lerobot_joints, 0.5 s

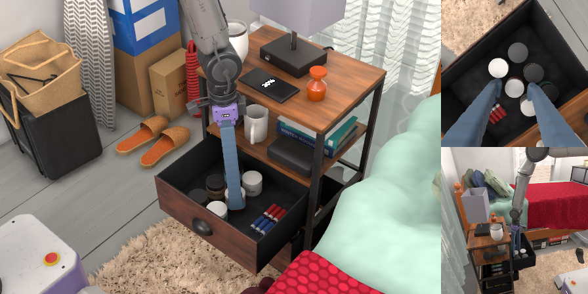R joints 34 85 81 -2 10 13, 643 -406 69, 4 -5 -100, 71 70 0, 73. Torso joints 204. Camera -78 -1045 1102, 54 51 -67, 66 -75 -4
{"j1.pos": 33.7, "j2.pos": 85.1, "j3.pos": 81.4, "j4.pos": -1.5, "j5.pos": 10.4, "j6.pos": 13.0, "grip.pos": 38, "t1.pos": 204.2}

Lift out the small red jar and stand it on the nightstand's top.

{"j1.pos": 33.8, "j2.pos": 87.8, "j3.pos": 78.7, "j4.pos": -2.0, "j5.pos": 10.2, "j6.pos": 13.4, "grip.pos": 38, "t1.pos": 204.2}
